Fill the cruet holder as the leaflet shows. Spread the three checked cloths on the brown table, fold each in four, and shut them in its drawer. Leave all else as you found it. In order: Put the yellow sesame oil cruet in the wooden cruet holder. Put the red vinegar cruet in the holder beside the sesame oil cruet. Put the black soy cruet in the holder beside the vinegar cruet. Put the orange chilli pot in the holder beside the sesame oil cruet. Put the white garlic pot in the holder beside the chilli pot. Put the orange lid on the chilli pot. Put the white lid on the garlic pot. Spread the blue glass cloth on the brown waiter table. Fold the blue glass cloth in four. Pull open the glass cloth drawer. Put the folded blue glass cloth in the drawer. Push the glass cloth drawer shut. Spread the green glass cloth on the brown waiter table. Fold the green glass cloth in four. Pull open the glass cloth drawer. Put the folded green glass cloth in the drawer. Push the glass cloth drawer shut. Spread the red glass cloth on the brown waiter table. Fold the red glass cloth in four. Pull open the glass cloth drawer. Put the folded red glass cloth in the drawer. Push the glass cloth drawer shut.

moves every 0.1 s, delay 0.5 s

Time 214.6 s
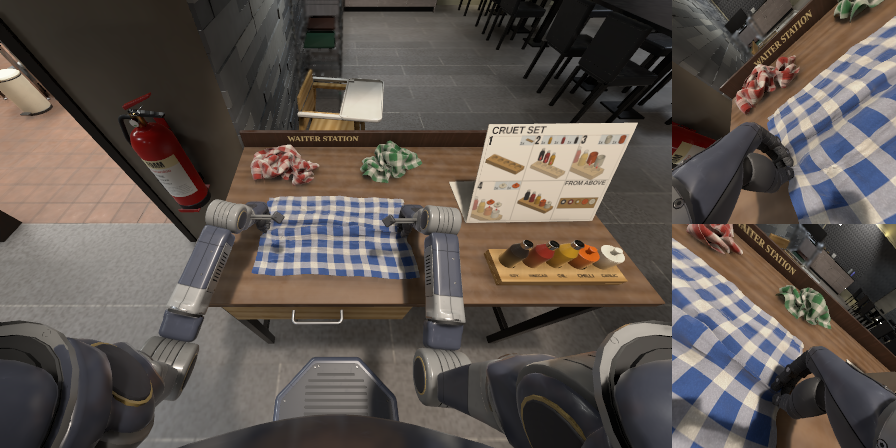C553 R549654362500600500502500600000t516536625i526549625m507550626r490543556l478542551e545629262 L440655366500600500499500400000t515460625i522447623m506449625r490457556l478458551e418624267 E500554

R500473500 L500473498
R500472500 L500473498e489489515
R501472500 L501472499
R501472500499499500500 L500472499
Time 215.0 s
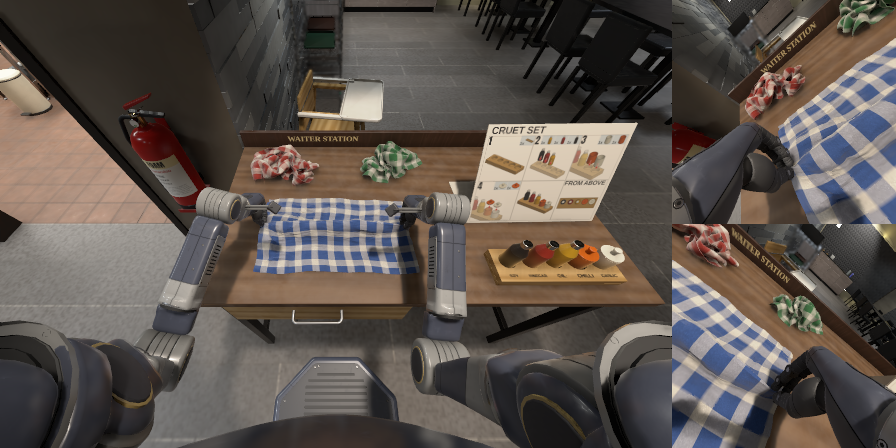C553 R549643362500600500502500600000t516538625i526549625m506547625r490543556l478542551e544628267 L440644365500600500499500400000t515460625i522447623m507449625r490457556l478458551e416622270 E500554

R500473500 L501472498
R500473500 L500473498
R500476500 L500476498
R500480500 L500479499
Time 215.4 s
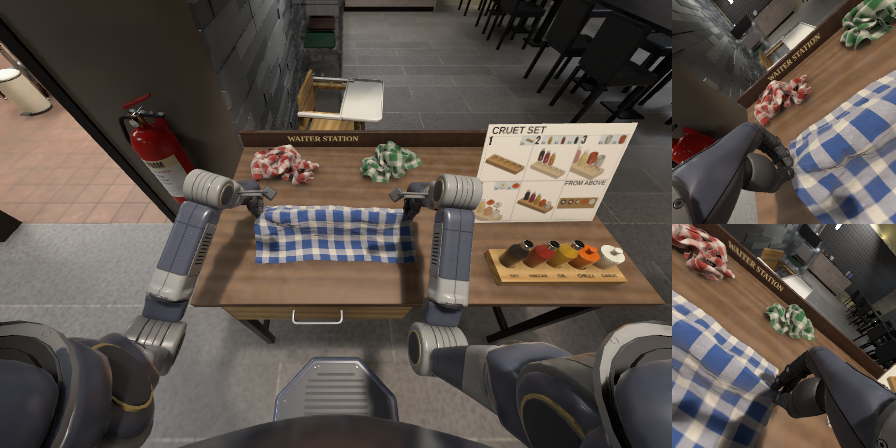C553 R549631362500600500502500600000t516538625i526548625m506547625r490543556l478542551e544626274 L440632365500600500499500400000t515460625i522447623m506449625r490457556l478458551e412619276 E500554

R500486499 L501485499
R501491499 L501491499
R501495499 L500496499
L500498499
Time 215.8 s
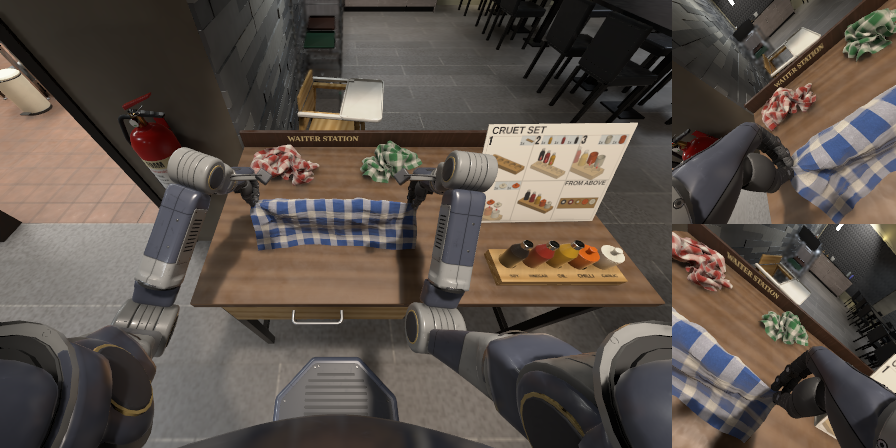C553 R549619363500600499501501600000t516538625i526548625m506547625r490543556l478542551e543623282 L440620365500600500499500400000t515460625i522447623m506449625r490457556l478458551e409614282 E500554

R500500499
hold
hold
hold
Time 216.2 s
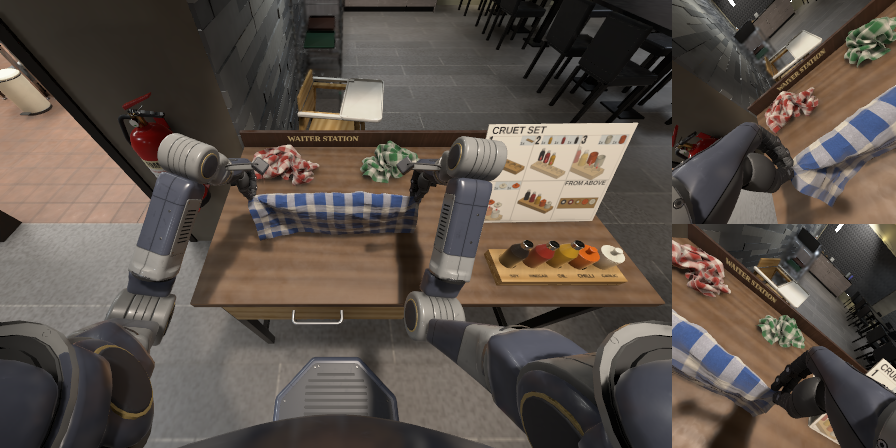C553 R549614363500600499501501600000t516538625i526548625m506547625r490543556l478542551e543620287 L440614365500600500499500400000t515460625i522447623m506449625r490457556l478458551e408611286 E500554

hold
hold
hold
hold
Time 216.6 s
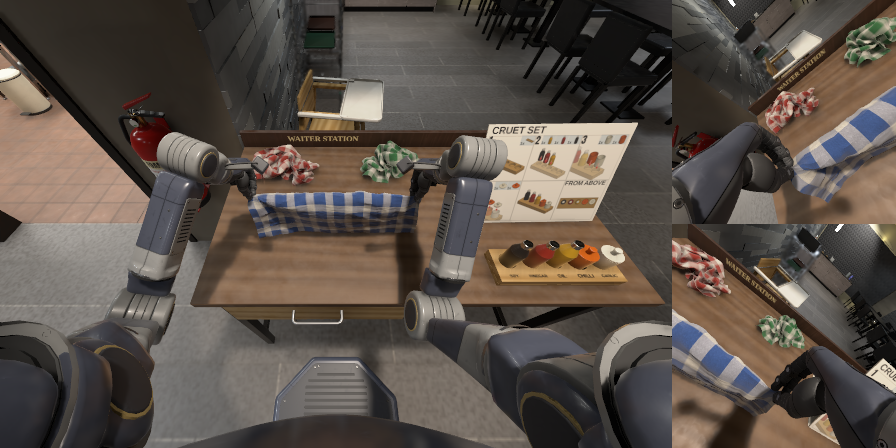C553 R549614363500600499501501600000t516538625i526548625m506547625r490543556l478542551e543620287 L440614365500600500499500400000t515460625i522447623m506449625r490457556l478458551e408611286 E500554

hold
hold
hold
hold
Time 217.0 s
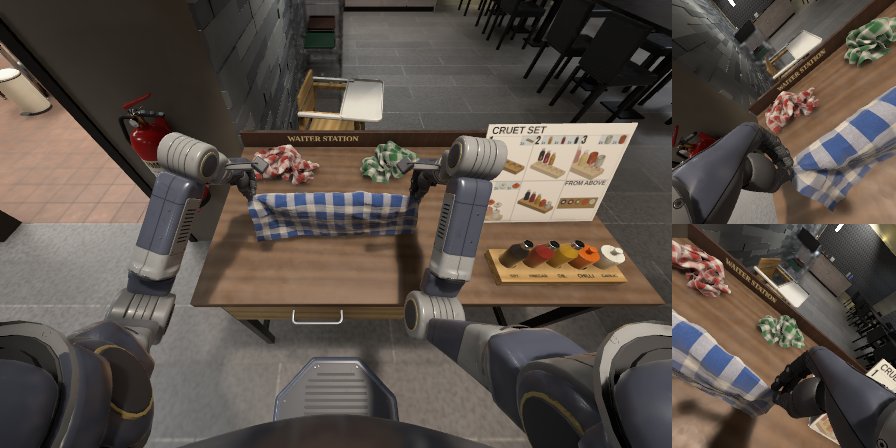C553 R549614363500600499501501600000t516538625i526548625m506547625r490543556l478542551e543620287 L440614365500600500499500400000t515460625i522447623m506449625r490457556l478458551e408611286 E500554

hold
hold
hold
hold
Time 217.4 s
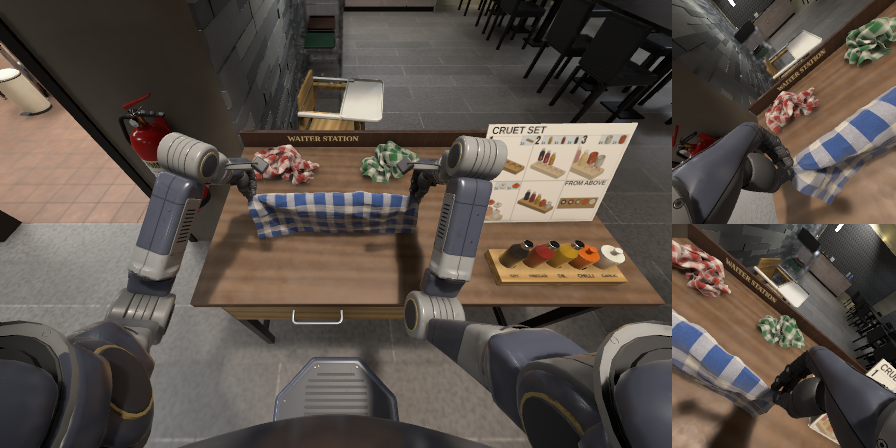C553 R549614363500600499501501600000t516538625i526548625m506547625r490543556l478542551e543620287 L440614365500600500499500400000t515460625i522447623m506449625r490457556l478458551e408611286 E500554

hold
hold
hold
hold
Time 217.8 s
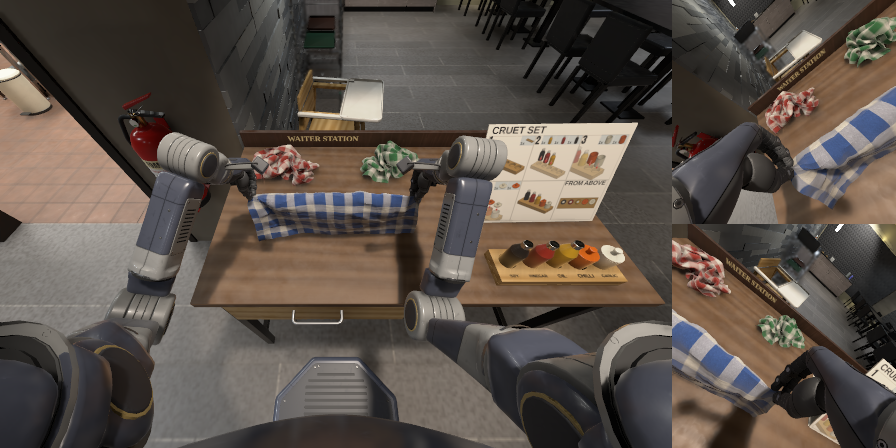C553 R549614363500600499501501600000t516538625i526548625m506547625r490543556l478542551e543620287 L440614365500600500499500400000t515460625i522447623m506449625r490457556l478458551e408611286 E500554

hold
hold
hold
hold
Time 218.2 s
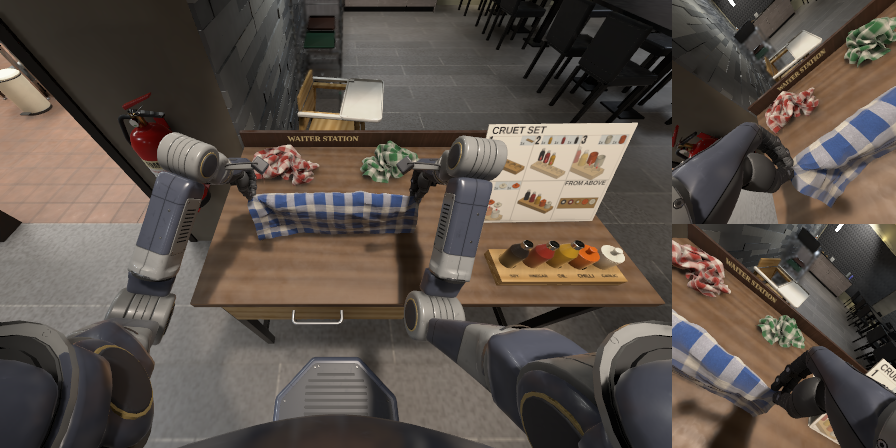C553 R549614363500600499501501600000t516538625i526548625m506547625r490543556l478542551e543620287 L440614365500600500499500400000t515460625i522447623m506449625r490457556l478458551e408611286 E500554

hold
R500501496 L500501496
R501503492 L500503492
R501505488 L500504488
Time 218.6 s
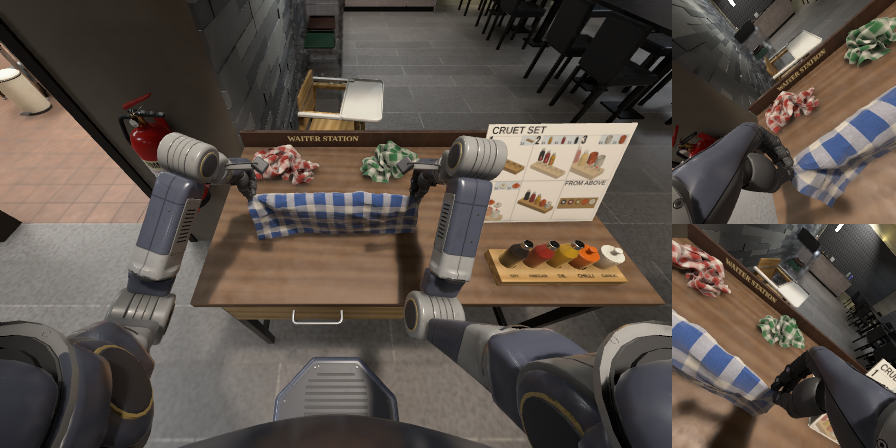C553 R549614363500600499501501600000t516538625i526548625m506547625r490543556l478542551e543620287 L440614365500600500499500400000t515460625i522447623m506449625r490457556l478458551e408611286 E500554

R501507485 L500506485
R500509483501501500500 L500509482e501508485
R500511482 L500511481e503509482
R501512482 L500512481
R501513482 L500513482499500500500
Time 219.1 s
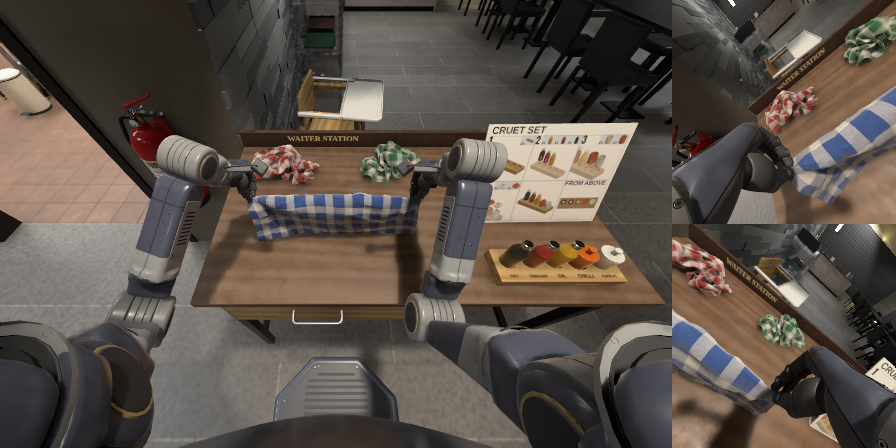C553 R549615361500600499501501600000t516538625i526549625m506547625r490543556l478542551e543621286 L440615363500600500499500400000t515460625i522447623m506449625r490457556l478458551e408612284 E500554

R500515483 L500514483
R500516484 L500515484
R501516484 L500516485
R501515485 L500516485
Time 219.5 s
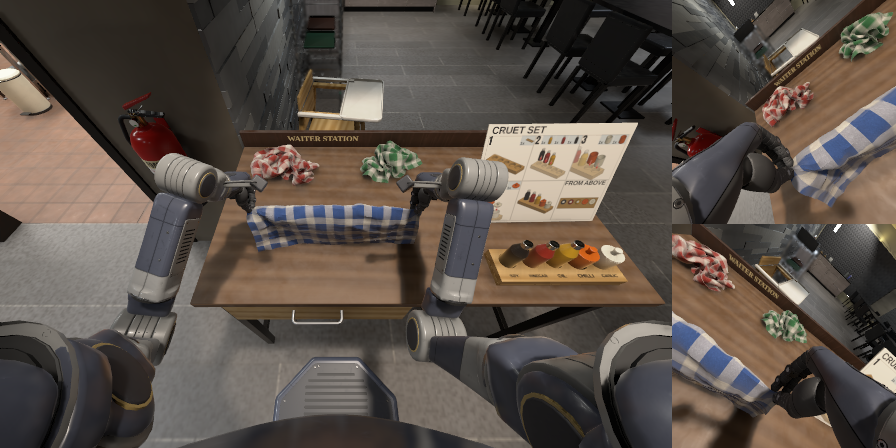C553 R549619355500600500502500600000t516538625i526548625m506547625r490543556l478542551e544625278 L440619356500600500499500400000t515460625i522447623m506449625r490457556l478458551e409616277 E500554

R500515485 L500516484
R500516484 L500515484
R500516484 L501516484
R501516484 L501516484
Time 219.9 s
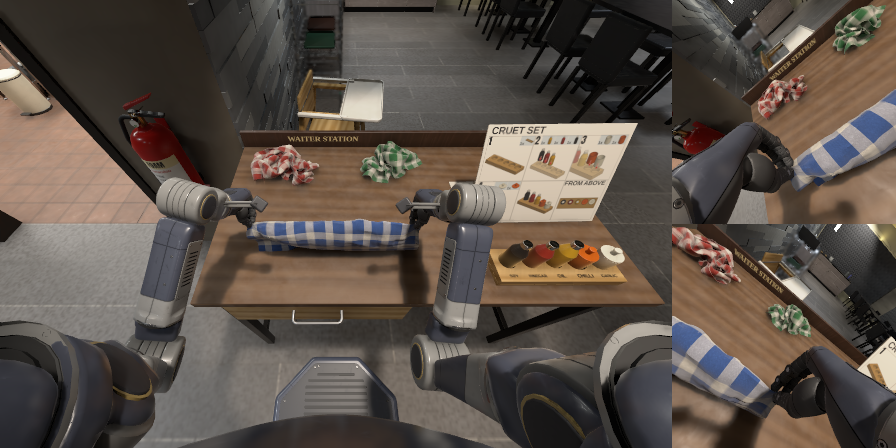C553 R549626348500600500502500600000t516538625i526548625m506547625r490543556l478542551e545628267 L440626349500600499499499400000t515460625i522447623m506449625r490457556l478458551e414622268 E500554

R501516485 L500515484
R500516485 L500515485
R500515485 L500516485
R500515484 L500516485
